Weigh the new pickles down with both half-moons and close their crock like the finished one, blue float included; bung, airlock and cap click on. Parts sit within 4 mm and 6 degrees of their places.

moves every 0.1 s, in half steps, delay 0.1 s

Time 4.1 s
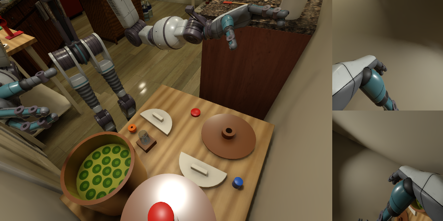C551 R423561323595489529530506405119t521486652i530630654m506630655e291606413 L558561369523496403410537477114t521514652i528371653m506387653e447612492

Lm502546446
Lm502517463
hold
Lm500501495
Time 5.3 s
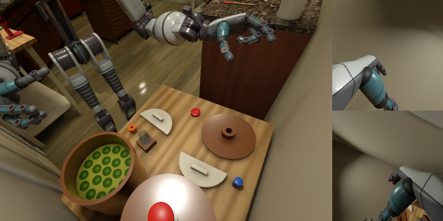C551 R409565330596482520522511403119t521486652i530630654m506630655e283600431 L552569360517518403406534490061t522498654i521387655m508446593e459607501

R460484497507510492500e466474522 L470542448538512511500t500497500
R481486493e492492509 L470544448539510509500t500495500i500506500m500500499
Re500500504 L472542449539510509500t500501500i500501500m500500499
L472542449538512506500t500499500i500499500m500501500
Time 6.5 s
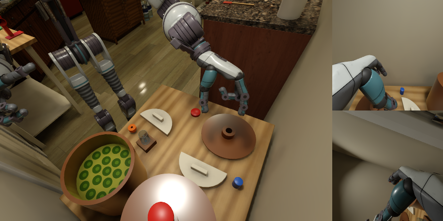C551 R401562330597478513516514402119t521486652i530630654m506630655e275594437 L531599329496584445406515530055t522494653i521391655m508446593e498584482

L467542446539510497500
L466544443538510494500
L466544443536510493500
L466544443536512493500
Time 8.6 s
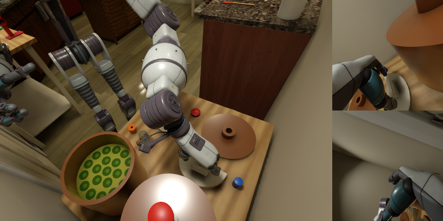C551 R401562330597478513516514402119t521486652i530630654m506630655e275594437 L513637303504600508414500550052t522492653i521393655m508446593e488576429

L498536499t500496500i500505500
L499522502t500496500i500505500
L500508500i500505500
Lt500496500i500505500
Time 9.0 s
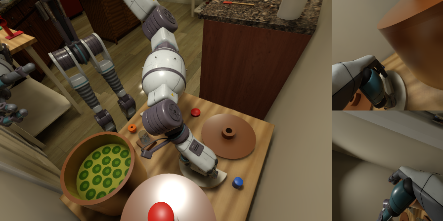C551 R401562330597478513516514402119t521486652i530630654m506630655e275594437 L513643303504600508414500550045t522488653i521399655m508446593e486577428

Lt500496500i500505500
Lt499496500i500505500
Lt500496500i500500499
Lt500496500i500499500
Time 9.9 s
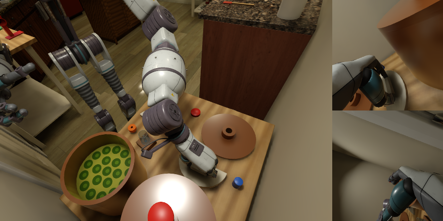C551 R401562330597478513516514402119t521486652i530630654m506630655e275594437 L513643303505600508414500550033t521480653i521405655m509446591e486577428

Lt503468493i505531493m500500496
Lm500500496
Lm500500496
hold
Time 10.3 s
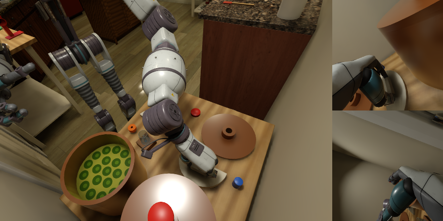C551 R401562330597478513516514402119t521486652i530630654m506630655e275594437 L513643303504600508414500550033t522479653i522405655m509446586e486577428

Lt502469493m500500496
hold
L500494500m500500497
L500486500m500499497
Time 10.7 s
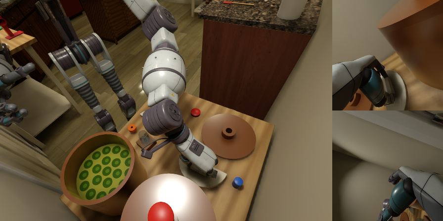C551 R401562330597478513516514402119t521486652i530630654m506630655e275594437 L513643303505600508414500550033t521479653i522405655m509446581e486577428

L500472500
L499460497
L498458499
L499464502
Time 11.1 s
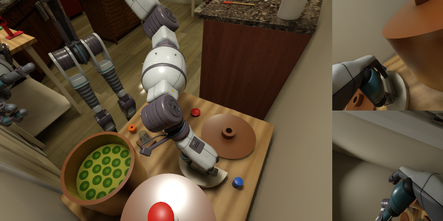C551 R401562330597478513516514402119t521486652i530630654m506630655e275594437 L513639303505600508414500550033t521479653i522405655m509445579e487577429

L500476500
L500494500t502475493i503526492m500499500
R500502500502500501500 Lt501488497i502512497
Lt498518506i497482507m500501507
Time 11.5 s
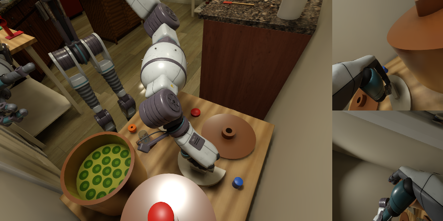C551 R401562330597478513516514402119t521486652i530630654m506630655e275594437 L513634303504600508414500550000t523451647i526435648m509445579e488576429

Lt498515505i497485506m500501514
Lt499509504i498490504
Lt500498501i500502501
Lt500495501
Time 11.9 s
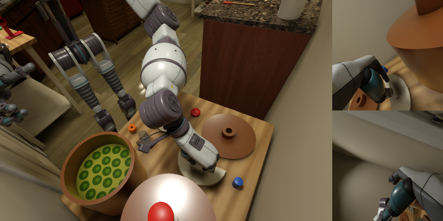C551 R401562330597478513516514402119t521486652i530630654m506630655e275594437 L513634303504600508414500550009t521463653i523421655m509446592e488576429

Lt500495500i501505500m500500501
Lt500502500i500498500
Lt500506500i499493500
Lt500510500i498489500
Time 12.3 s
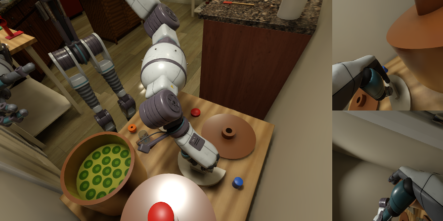C551 R401562330597478513516514402119t521486652i530630654m506630655e275594437 L513634303504600508414500550005t521460653i524424655m509446593e488576429

Lt500511500i498489500
Lt500512500i499489500
Lt500512500i499489500
Lt500511500i499489500
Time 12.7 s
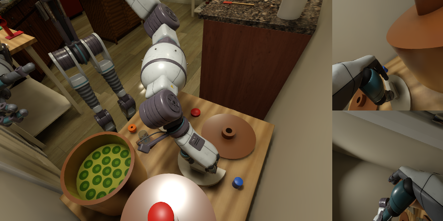C551 R401562330597478513516514402119t521486652i530630654m506630655e275594437 L513634303504600508414500550025t521474653i522410655m509446593e488576429

Lt500511500i499489500
Lt500511500i500489500
Lt500511500i500490500
hold
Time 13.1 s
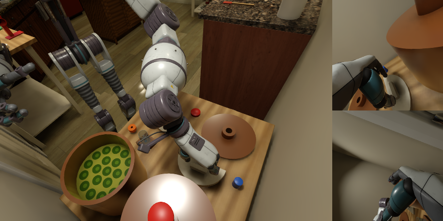C551 R401562330597478513516514402119t521486652i530630654m506630655e275594437 L513634303504600508414500550046t521487653i521396655m509446593e488576429

hold
hold
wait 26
L499508502500494500500
L497518505500490500500t500497500i500499500
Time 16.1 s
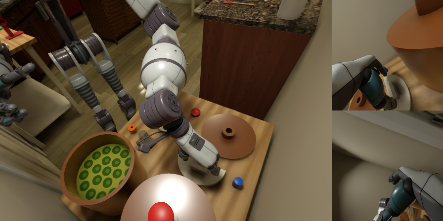C551 R401562330597478513516514402119t521486652i530630654m506630655e275594437 L513634303504600508413500550054t521493653i521391655m509446593e488576429

L496532507500490500500t500494500i500502500
L500538504500492500500t500494500e491506495
L499534502t500495500
L500526500t500496500i500503500
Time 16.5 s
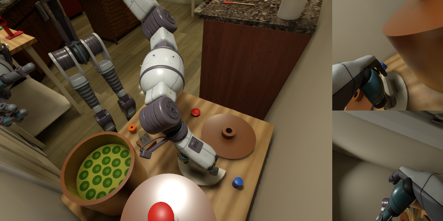C551 R401562330597478513516515402119t521486652i530630654m506630655e275594437 L513641304504600508410500544048t521487653i521393655m509446593e485577428

L499514502t500496500
Lt500496500i500503500
Lt500497500i500503500
Lt500497500
R500500500 L500502500t500497500i500503500
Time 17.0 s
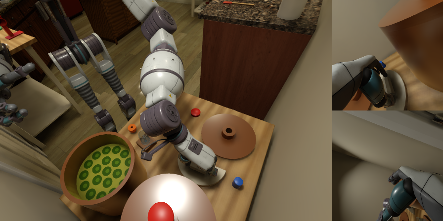C551 R401562330597478513516514402119t521486652i530630654m506630655e275594437 L513643304504600508410500544042t521483653i521396655m509446593e485578428

Lt500497500i500504500
Lt500497500
Lt500502500i500505500
Li500505500
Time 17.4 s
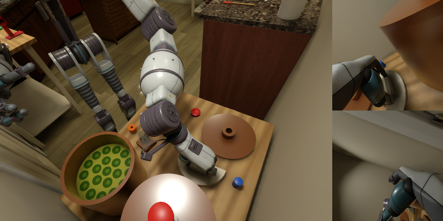C551 R401562330597478513516514402119t521486652i530630654m506630655e275594437 L512644304504600508410500544036t521480653i521401655m509446593e485578428

Li500501500
Lt501488499i501512499m500500498
Lt502476496i503523496m500501496
Lt502469493i504530493
Lm500500496
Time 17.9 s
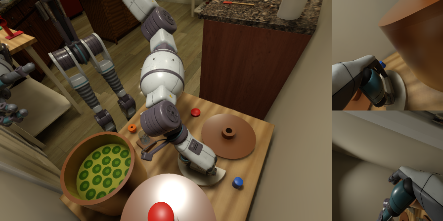C551 R401562330597478513516514402119t521486652i530630654m506630655e275594437 L513644304504600508410500544034t521479653i521404655m509446591e485578428

Lt503469493i505532492m500500496
Lm500500496
Lm500500496
hold
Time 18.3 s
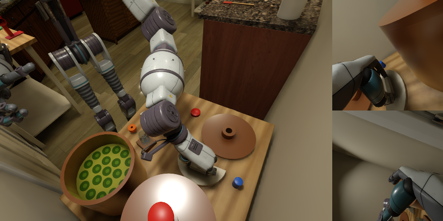C551 R401562330597478513516514402119t521486652i530630654m506630655e275594437 L513644304504600508410500544032t521478653i521405655m509446587e485578428

L500498500t502469493m500500496
L500490500
L500482500m500499497
L501468498
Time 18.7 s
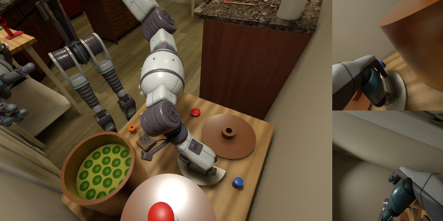C551 R401562330597478513516514402119t521486652i530630654m506630655e275594437 L513644304504600508410500544033t522479653i522405655m509446582e485578428

L500460500
L500458500m500499498
L498468499
L498480499
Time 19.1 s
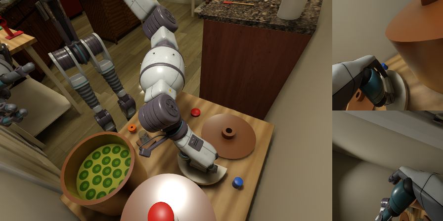C551 R401562330597478513516514402119t521486652i530630654m506630655e275594437 L513637304504600508410500544033t521479653i522405655m509445579e486577428

hold
hold
hold
L496476500500502500500
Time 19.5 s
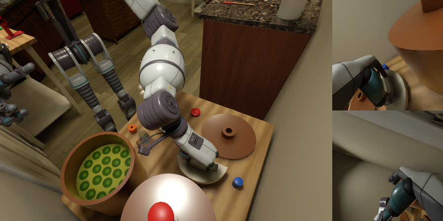C551 R401562330597478513516514402119t521486652i530630654m506630655e275594437 L513635304504600508410500544033t521479653i522405655m509444578e487577428

L491456499500506500500
L480428498500512500500e524482507
L470414499500516500500e528478507
L465398500500520500500e528476507
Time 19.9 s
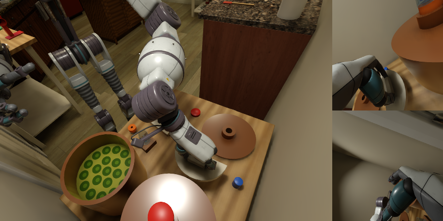C551 R401562330597478513516514402119t521486652i530630654m506630655e275594437 L510625303505600507413500549033t521479653i522405655m509444578e489575429

L461394500502522501500e527476504
L459392499502524501500e526472499
L457396498502526501500e525472496
L449404496501532503500e523472497
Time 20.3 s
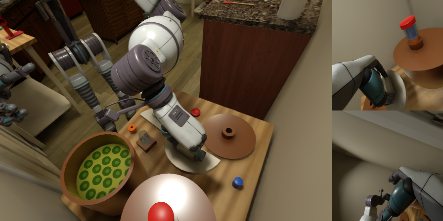C551 R401562330597478513516514402119t521486652i530630654m506630655e275594437 L502604304506600507422500563033t521479653i522405655m509444578e495570430

L439420497501536503500e518476497
L434444498502538501500e513484501
L436464499502538501500e510492503
L437482498501538503500e507498504
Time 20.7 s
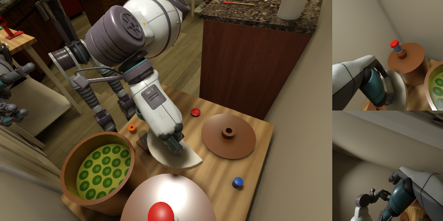C551 R401562330597478513516514402119t521486652i530630654m506630655e275594437 L489589303508600505441500581033t521479653i522405655m509444578e499566430

L437488498501538503500e504498505
L435490497499540502500e503498502
L435490497499540502500e502496501
L434494498501538503500e501498498
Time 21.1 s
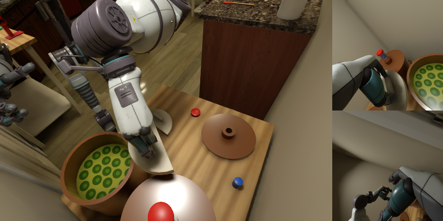C551 R401562330597478513516514402119t521486652i530630654m506630655e275594437 L476587302509600503466500594033t521479653i522405655m509444578e500565430

L434490498501538503500
L434492498501538503500
L437492498499538502500
L435492497499538502500
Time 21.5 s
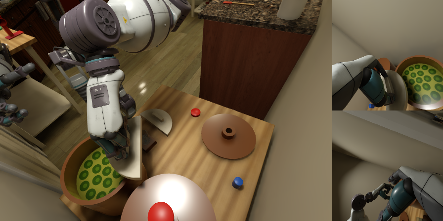C551 R401562330597478513516514402119t521486652i530630654m506630655e275594437 L463587302509600502492499600033t521479653i522405655m509444578e500565430

L437492498500540500500
L437492498502540501500
L437490498501538503500
L434492498501538503500
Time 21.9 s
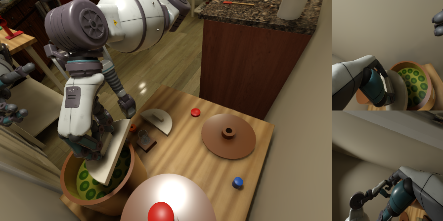C551 R401562330597478513516514402119t521486652i530630654m506630655e275594437 L449585302509600499521499598033t521479653i522405655m509444578e499563427

L435494497499538502500
L437498498500538500500
L443506499502534501500t503468493
L456520500501526503500
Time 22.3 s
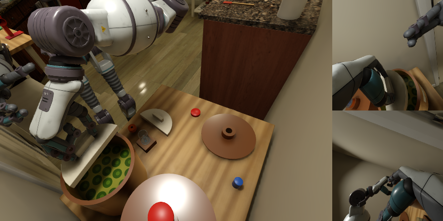C551 R401562330597478513516514402119t521486652i530630654m506630655e275594437 L436585301509600497547499588033t521479653i522405655m509444578e496562422

L475532499501516503500
L490528501
L497512501
hold
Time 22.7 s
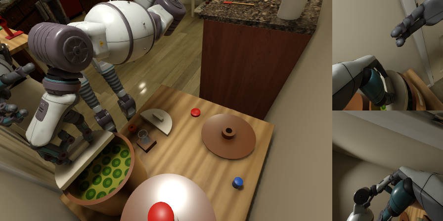C551 R401562330597478513516515402119t521486652i530630654m506630655e275594437 L431591301507600497555499583034t522479653i522405655m509444578e494564421

L499500502
hold
hold
L503510502501498498500
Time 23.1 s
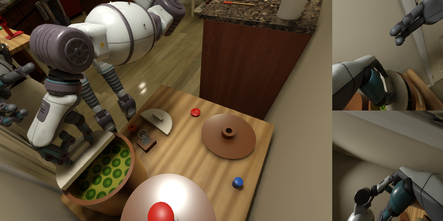C551 R401562330597478513516514402119t521486652i530630654m506630655e275594437 L431592301507600497555499583034t522479653i522405655m509444578e494564421

L507524504503496499500
L504540505504496500500
L501544503e497512510
L499548502
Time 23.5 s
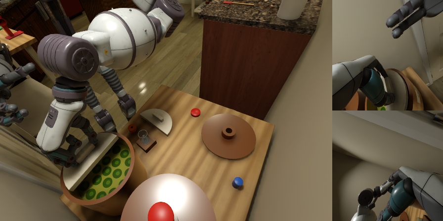C551 R401562330597478513516515402119t521486652i530630654m506630655e275594437 L432598302507600499553497585034t522479653i522405655m509444578e493566422

L502548501
L500544500
L500536500
L500526500
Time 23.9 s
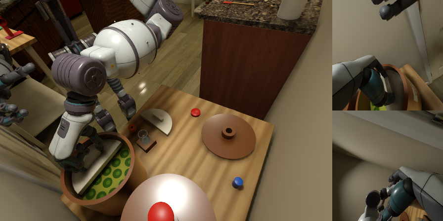C551 R401562330597478513516515402119t521486652i530630654m506630655e275594437 L432609302508600499553497585034t522479653i522405655m509444578e492569424

L499522502
L499510502
hold
Li504530493
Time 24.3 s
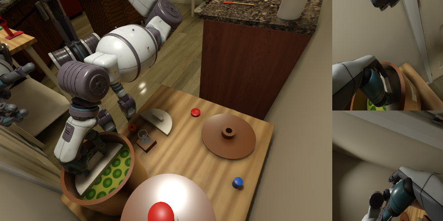C551 R401562330597478513516514402119t521486652i530630654m506630655e275594437 L432612302507600499553497585034t522479653i522406655m509444578e490571426

hold
L500500500t502475495i503523495
Lt501492499i501508499
L500498500t500501500i500499500
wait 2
Lt500501500i501500500
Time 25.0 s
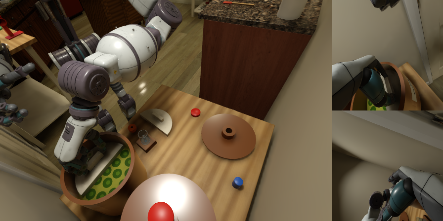C551 R401562330597478513516514402119t521486652i530630654m506630655e275594437 L432612302507600499553497585037t522482653i522403655m509444578e490571426

Lt500502500i500498500
Lt500507500i500493500m500501504
L500498500i500492500m500502508
L500484500t500503500i500496500m500502509
L500466500m500501509
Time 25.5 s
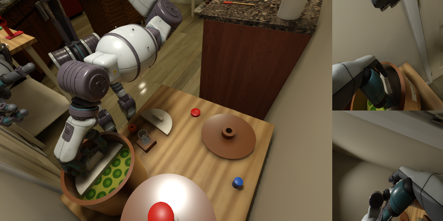C551 R401562330597478513516514402119t521486652i530630654m506630655e275594437 L432612302507600499553497585046t522488653i522396655m509446584e490571426

L500446500i499501500m500499506
L500434500t499499500m500499504
L501422498m500499502
L501420498
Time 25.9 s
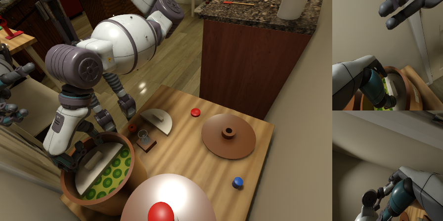C551 R401562330597478513516514402119t521486652i530630654m506630655e275594437 L432600302508600499553497585045t522487653i521397655m509446592e492568424

L500434500500500500500m500500501
L500450500
L500474500
hold
